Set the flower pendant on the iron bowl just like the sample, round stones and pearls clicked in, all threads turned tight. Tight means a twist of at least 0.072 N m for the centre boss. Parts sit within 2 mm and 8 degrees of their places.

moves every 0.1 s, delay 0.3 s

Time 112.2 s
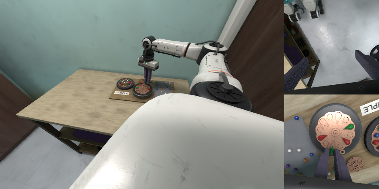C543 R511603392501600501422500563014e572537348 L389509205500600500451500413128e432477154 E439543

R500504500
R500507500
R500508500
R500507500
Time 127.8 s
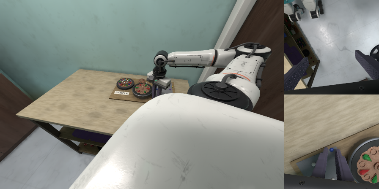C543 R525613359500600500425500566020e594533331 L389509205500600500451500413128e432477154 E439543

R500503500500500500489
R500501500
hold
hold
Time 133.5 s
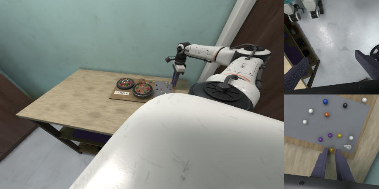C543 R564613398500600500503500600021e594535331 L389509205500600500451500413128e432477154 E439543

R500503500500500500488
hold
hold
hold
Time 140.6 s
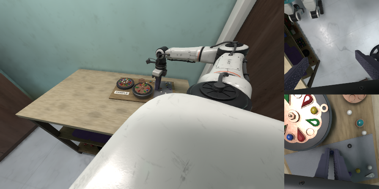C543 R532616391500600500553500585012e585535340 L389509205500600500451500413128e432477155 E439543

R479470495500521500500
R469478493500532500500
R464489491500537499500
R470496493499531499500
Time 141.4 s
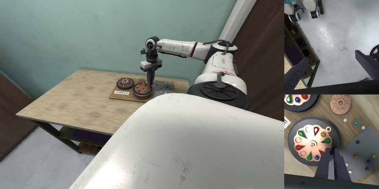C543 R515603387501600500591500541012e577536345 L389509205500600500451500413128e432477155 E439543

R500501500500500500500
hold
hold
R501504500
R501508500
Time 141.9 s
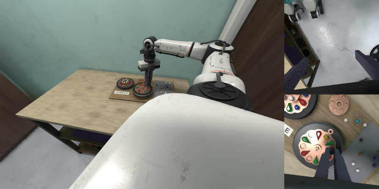C543 R513603386500600500593500536012e577536346 L389509205500600500451500413128e432477155 E439543

R501508500
R500506500
R500504500
R500502500500500500506
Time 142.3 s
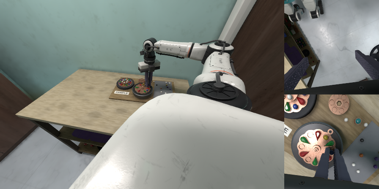C543 R514605386500600500593500536012e577536346 L389509205500600500451500413128e432477155 E439543

R500501500
hold
hold
hold
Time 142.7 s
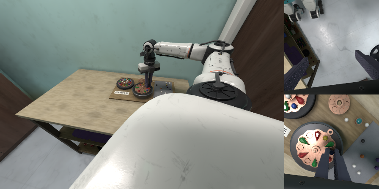C543 R514606386500600500593500536012e577536346 L389509205500600500451500413128e432477155 E439543

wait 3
R500494500
R502488501500500500503
R514491504500501500500
R529498507
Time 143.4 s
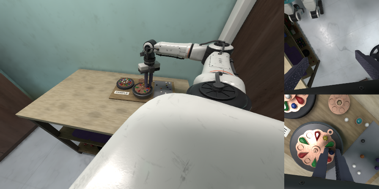C543 R514606386500600500593500536018e577536346 L389509205500600500451500413128e432477155 E439543

R545503511500502500500e524499484
R555507514500502500500e526501481
R559512515500502500500e524500480
R557515514500502500500
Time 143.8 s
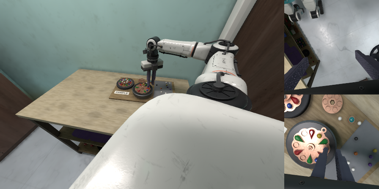C543 R523603389500600500594500535021e583535341 L389509205500600500451500413128e432477155 E439543

R544513511
R528510507500501499500
R514505503
R504501501
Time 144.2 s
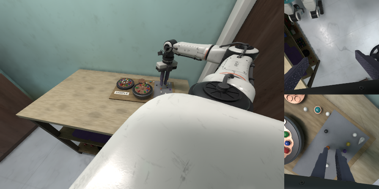C543 R548609395499600499595501532021e592535334 L389509205500600500450500413128e432477154 E439543

R500500501
hold
R500501500
R500505500
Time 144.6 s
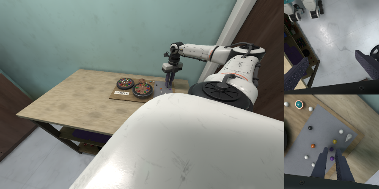C543 R553611396500600499595500531021e592535333 L389509205500600500451500413128e432477154 E439543

R500510500
R499511500
R499509500
R500506500
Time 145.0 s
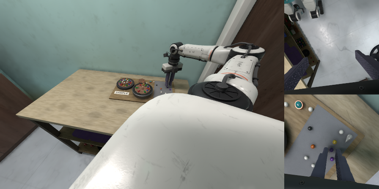C543 R553613396500600500595500531021e592535333 L389509205500600500451500413128e432477154 E439543

R500503500501500500488
hold
hold
hold
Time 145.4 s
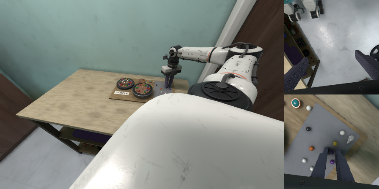C543 R553616396500600500595500531021e591535334 L389509205500600500451500413128e432477154 E439543

hold
hold
hold
hold
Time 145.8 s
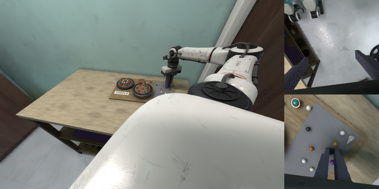C543 R553616396500600500595499531012e592535333 L389509205500600500451500413128e432477154 E439543

R500493500
R498485499
R488485496
R474488492
R460488489499499500500e490504510
R450486485e486507514
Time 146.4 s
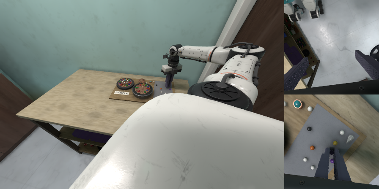C543 R552612396500600501595500531012e592534333 L389509205500600500451500413128e432477154 E439543

R446485484500499500500e480504517
R446486484500498500500
R447488484
R447489484499499501500
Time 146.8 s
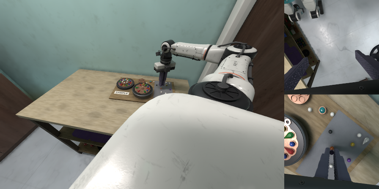C543 R533606390500600500595500532012e585536339 L389509205500600500450500413128e432477154 E439543

R446493484
R448498485500499500500
R461504488
R475507492500499501500
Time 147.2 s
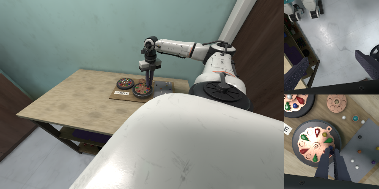C543 R509601383500600500594500534012e572537348 L389509205500600500451500413128e432477154 E439543

R488506496
hold
hold
hold
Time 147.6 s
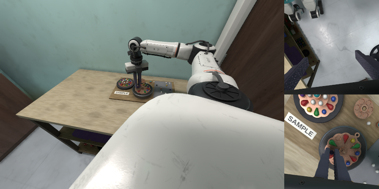C543 R494603379500600500593500535012e563538352 L389509205500600500451500413128e432477154 E439543

R501504500
R501507501
R500508501
R500507500
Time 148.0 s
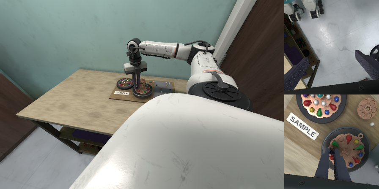C543 R493603379500600500594500535012e564538352 L389509205500600500451500413128e432477154 E439543

R500505500
R500502500500500500510
R500501500500500500506
R500500500
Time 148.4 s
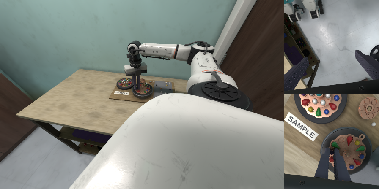C543 R493607379500600500593500536012e564538352 L389509205500600500451500413128e432477154 E439543

hold
hold
hold
hold
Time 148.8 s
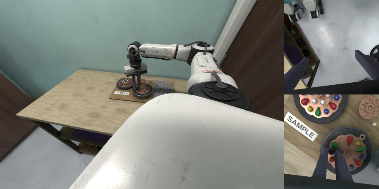C543 R493607379500600500593500535022e564538352 L389509205500600500451500413128e432477154 E439543

hold
R500494500
R502488501500499500503
R513485505500494500500
R526487511500487500500
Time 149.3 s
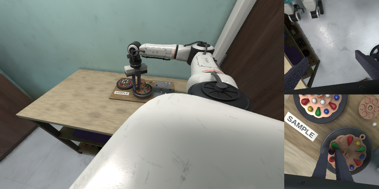C543 R493607379500600500593500535018e564538352 L389509205500600500451500413128e432477154 E439543

R539495516500480500500
R549503520500476500500
R553508522500475500500
R554510522500474499500e526499485
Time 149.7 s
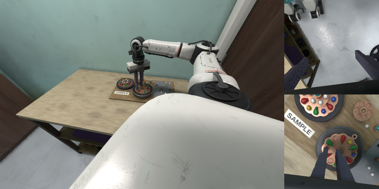C543 R501601382500600500587500549021e571537349 L389509205500600500451500413128e432477154 E439543

R553511522500474499500e522500485
R552511522500474500500e518500487
R553512522500473500500
R551513520501474500500
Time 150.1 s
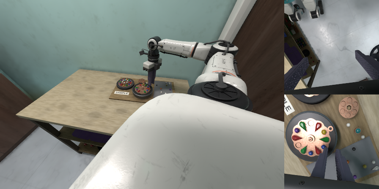C543 R525604392500600500562500578021e583536341 L389509205500600500451501413128e432477154 E439543

R539511516501481499500
R525507511501488499500
R511503505500493500500
R503501501
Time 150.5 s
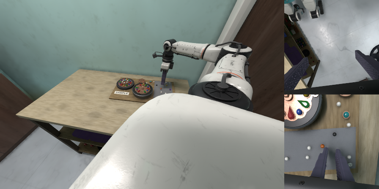C543 R548610401499600500529500596021e588535337 L389509205500600500451500413128e432477154 E439543

hold
hold
hold
R500505500
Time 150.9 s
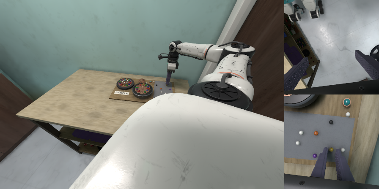C543 R552611403499600500520500598021e588535337 L389509205500600500451500413128e432477154 E439543

R500510499
R500511499
R500510500
R500506500
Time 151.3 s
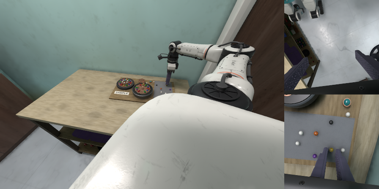C543 R552613403500600500520500598021e588535337 L389509205500600500451500413128e432477154 E439543

R500503500500500500488
R500501500
hold
hold
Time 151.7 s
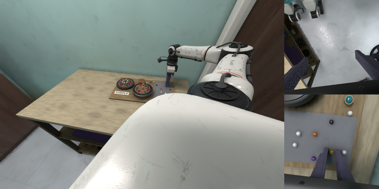C543 R552616402500600500520500598021e587535338 L389509205500600500451500413128e432477154 E439543

hold
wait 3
R500492500
R498485499
R486484492
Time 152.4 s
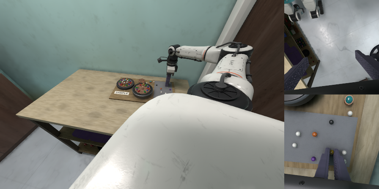C543 R552616403500600500520500598012e587535338 L389509205500600500451500413128e432477154 E439543

R472486483e501503500
R458486474500499499500
R447484468500498500500
R443485465500498500500
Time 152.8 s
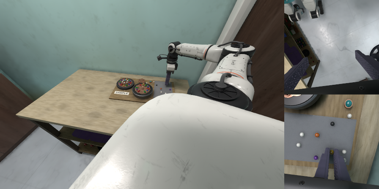C543 R548611400500600500520500598012e588535337 L389509205500600500451500413128e432477154 E439543

R442488465
R442493465499499500500
R445497466499498501500
R458500474
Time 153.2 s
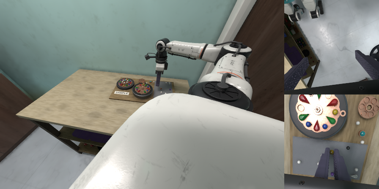C543 R525604386501600501518499598012e583535341 L389509205500600500451500413128e432477154 E439543

R473501483499499501500
R487501492
hold
hold
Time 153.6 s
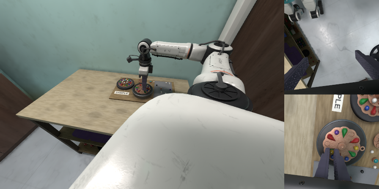C543 R504603373500600501516499599012e574536347 L389509205500600500451500413128e432477154 E439543

hold
hold
R500504500
R500507500
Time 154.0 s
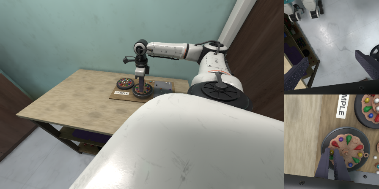C543 R502603372500600500516500599012e573537348 L389509205500600500451500413128e432477154 E439543

R500508500
R500507500
R500504500
R500502500500500500506
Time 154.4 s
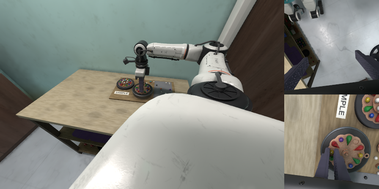C543 R502605372500600500516500599012e573537348 L389509205500600500451500413128e432477154 E439543

hold
hold
hold
hold
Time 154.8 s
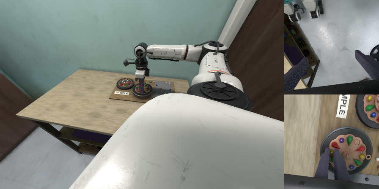C543 R502607372500600500516500599012e573537348 L389509205500600500451500413128e432477154 E439543

hold
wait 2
R500494500
R503489500500500500503
R515491504500499500500
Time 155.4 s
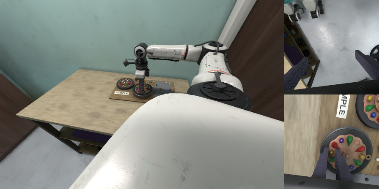C543 R502607372500600500516500599018e573537348 L389509205500600500451500413128e432477154 E439543

R530496510500498500500
R546500516500497500500e530499481
R558502519500496500500e535500475
R562506520500496500500
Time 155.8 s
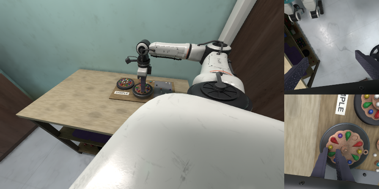C543 R509603374500600500514500599021e578536345 L389509205500600500451500413128e432477154 E439543

R562509520500496499500
R562512520500496499500
R559514519500496500500e517498481
R546512515500497499500e511501487
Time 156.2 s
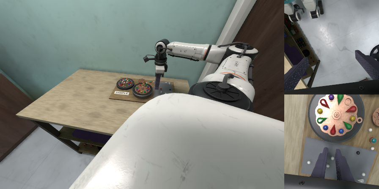C543 R535606383500600500508500600021e592535333 L389509205500600500450500413128e432477154 E439543

R530509510501498499500e506503493
R514505505e503500496
hold
hold
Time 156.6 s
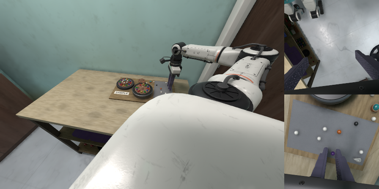C543 R556611389500600500504500600021e597535327 L389509205500600500450500413128e432477154 E439543

hold
R499505500
R499510500
R500511501
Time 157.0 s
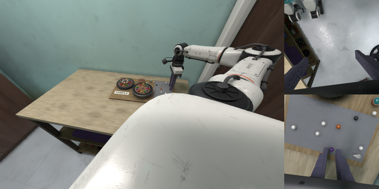C543 R557611389500600500504500600021e597534327 L389509205500600500451500413128e432477154 E439543

R500510501
R500506500
R500503500500500500488
hold
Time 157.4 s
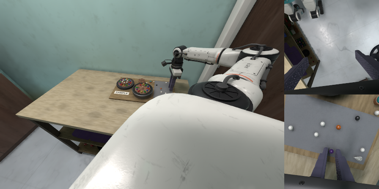C543 R557615390500600500503500600021e597534328 L389509205500600500451500413128e432477154 E439543

hold
hold
hold
hold
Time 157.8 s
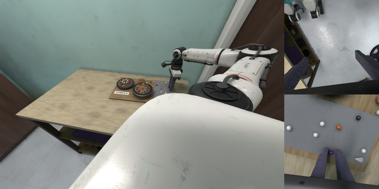C543 R557616390500600500503500600013e597534328 L389509205500600500451500413128e432477154 E439543

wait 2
R500492500
R498485500500499500500
R487485499500494500500
R473488499500488500500
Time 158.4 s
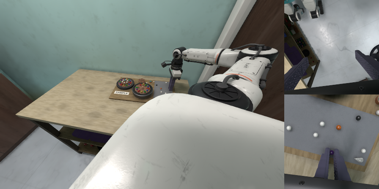C543 R556615390500600500503500600012e597534328 L389509205500600500451500413128e432477154 E439543

R458488500500482500500e484505519
R448487500499478500500e477505524
R444487500500477500500e473505527
R445489499500476500500
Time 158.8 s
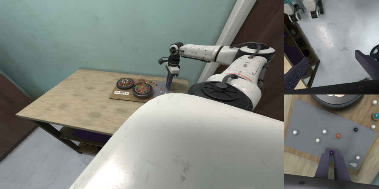C543 R545609390500600500486500599012e593535332 L389509205500600500450500413128e432477154 E439543

R445489499500476500500
R444492499500476500500
R444495500500476501500
R447498499500478501500
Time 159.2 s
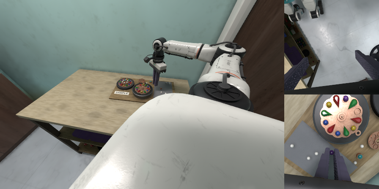C543 R520604389500600500451500587012e580536344 L389509205500600500451500413128e432477154 E439543

R460501499500483500500
R474503500501489500500
R487502500501494501500
hold
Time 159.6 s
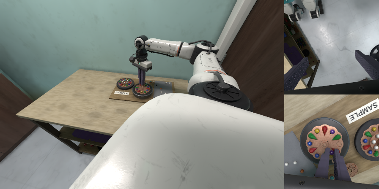C543 R498602389501600500426501567012e563538352 L389509205500600500451500413128e432477154 E439543

hold
hold
R501505500
R501509500
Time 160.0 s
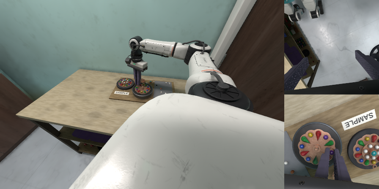C543 R495603389500600500422499563012e561538353 L389509205500600500451500413128e432477154 E439543

R501508500
R500506501
R500504500
R500502500500500500510
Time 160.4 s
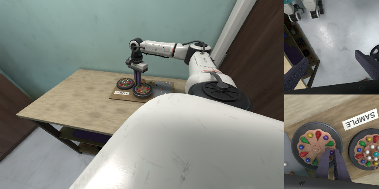C543 R495606389500600500422500563012e561538353 L389509205500600500451500413128e432477154 E439543

R500501500500500500506
hold
hold
hold
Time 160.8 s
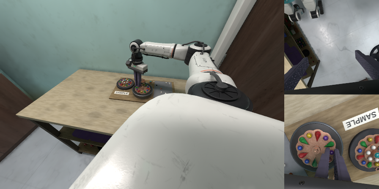C543 R495607389500600500422500563012e561538353 L389509205500600500451500413128e432477154 E439543

hold
hold
hold
hold
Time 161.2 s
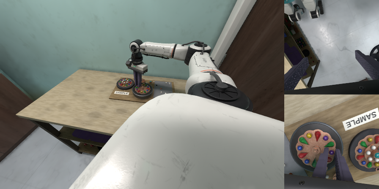C543 R495607389500600500422500563018e561538353 L389509205500600500451500413128e432477154 E439543

R500490500
R502481499500500500540
R510485492500500500540
R517494486500500500540
R519499485500500500540
R516502487499500500532
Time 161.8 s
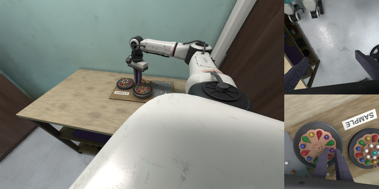C543 R497602388500600500422499563021e564538352 L389509205500600500451500413128e432477154 E439543

R508506493
R502508498
R501505500
R500502500
